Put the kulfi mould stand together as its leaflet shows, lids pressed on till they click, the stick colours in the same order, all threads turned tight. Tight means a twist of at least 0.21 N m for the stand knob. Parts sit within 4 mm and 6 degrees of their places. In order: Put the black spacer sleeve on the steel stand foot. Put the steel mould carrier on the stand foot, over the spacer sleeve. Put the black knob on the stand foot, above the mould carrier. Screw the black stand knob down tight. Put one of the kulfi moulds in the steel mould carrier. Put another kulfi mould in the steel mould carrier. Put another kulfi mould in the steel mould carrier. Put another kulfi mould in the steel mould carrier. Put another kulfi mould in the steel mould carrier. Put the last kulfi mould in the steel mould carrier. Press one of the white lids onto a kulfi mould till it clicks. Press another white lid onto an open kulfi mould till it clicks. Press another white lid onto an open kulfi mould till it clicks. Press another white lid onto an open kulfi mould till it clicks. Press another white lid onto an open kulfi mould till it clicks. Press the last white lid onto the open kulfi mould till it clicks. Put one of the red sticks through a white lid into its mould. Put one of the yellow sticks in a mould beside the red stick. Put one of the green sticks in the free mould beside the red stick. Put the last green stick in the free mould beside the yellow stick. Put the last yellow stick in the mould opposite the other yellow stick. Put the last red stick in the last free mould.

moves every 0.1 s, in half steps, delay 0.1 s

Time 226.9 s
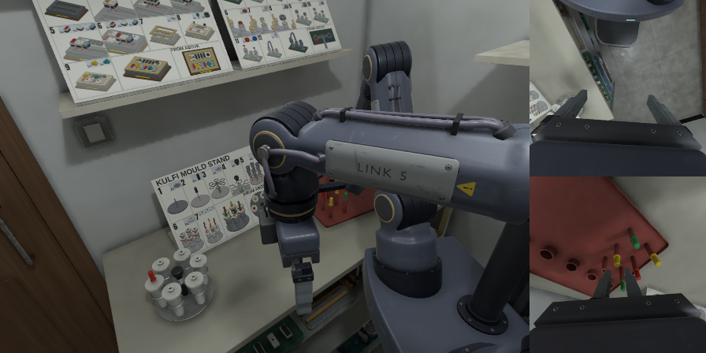C531 R560651484476597510460500408024e571534428 L504590325500600500510500401110e567528278

R501540498
R503534497500496500500
R503526497500494500500
R502514500502496500500
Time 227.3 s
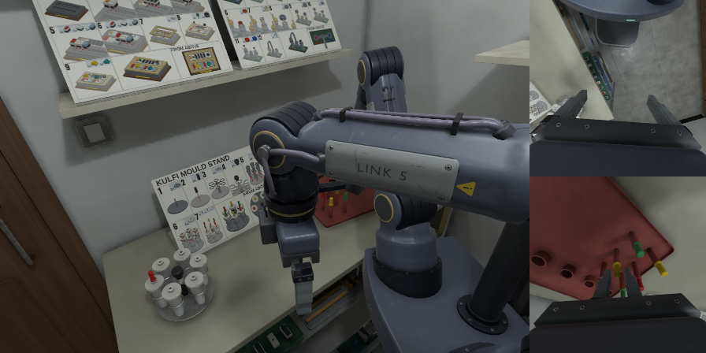C531 R560659484476597510461500408024e569538434 L504590325500600500510500401110e567528278

R501508498502500500476
R501502498500502500500
R501498498498504500500
hold
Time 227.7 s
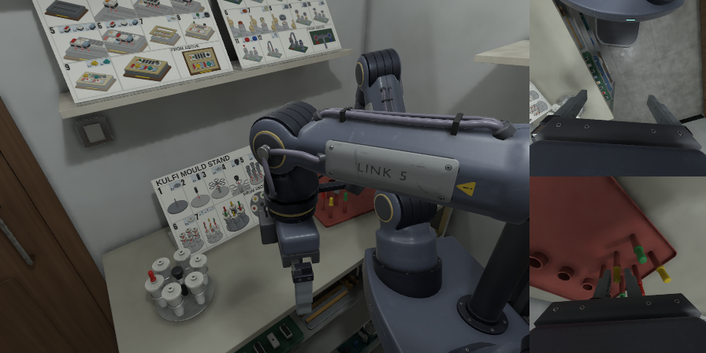C531 R560661484476597510462500407024e569539436 L504590325500600500510500401110e567528277

hold
hold
R501494498
R501478498
